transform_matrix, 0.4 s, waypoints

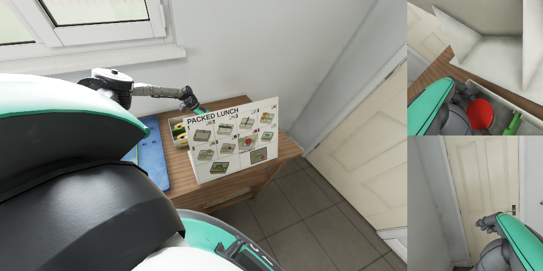R 472 -161 1376, 67 44 -60, 69 -65 30, 96, tips 15 -12 123, 21 106 124, 4 106 125, -13 107 122, -28 104 102. L 473 391 907, -10 -6 -99, -50 87 0, 35, tips 16 -12 124, 15 -80 125, 6 -45 62, -10 -43 56, -22 -42 51. Base. Head 40 48. Camera 66 51 1454, 50 43 -75, 64 -77 -1
right matrix: 0.262 0.695 0.670 0.472 0.616 -0.655 0.438 -0.161 0.743 0.298 -0.599 1.376; gripper: 0.096; thumb: 0.015 -0.012 0.123; index: 0.021 0.106 0.124; middle: 0.004 0.106 0.125; ring: -0.013 0.107 0.122; little: -0.028 0.104 0.102
left matrix: -0.860 -0.501 -0.098 0.473 -0.498 0.866 -0.056 0.391 0.113 0.001 -0.994 0.907; gripper: 0.035; thumb: 0.016 -0.012 0.124; index: 0.015 -0.080 0.125; middle: 0.006 -0.045 0.062; ring: -0.010 -0.043 0.056; little: -0.022 -0.042 0.051
base: 0.000 0.000 0.000
head: 0.699 0.838

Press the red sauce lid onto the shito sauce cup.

right matrix: 0.261 0.694 0.671 0.472 0.615 -0.655 0.439 -0.161 0.744 0.298 -0.598 1.376
left matrix: -0.862 -0.495 -0.111 0.473 -0.491 0.869 -0.062 0.391 0.127 0.001 -0.992 0.911; gripper: 0.021; thumb: 0.017 -0.030 0.122; index: 0.017 -0.062 0.123; little: -0.021 -0.041 0.051
